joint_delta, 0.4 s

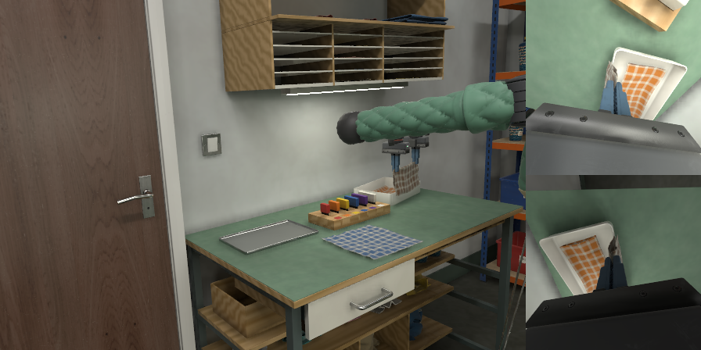R joints 85 50 -93 92 86 -83 -61, 850 -337 965, 0 0 -100, -98 -22 0, 2. L joints 82 14 -90 86 82 -87 -6, 802 -128 965, 0 0 -100, 98 22 0, 2. Torso joints 735. Base. Camera -428 1423 1346, 81 -55 -19, -57 -82 -6

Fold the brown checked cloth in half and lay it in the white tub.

R477455498424491523471498 L481488495431484522447498 T499 B500500500
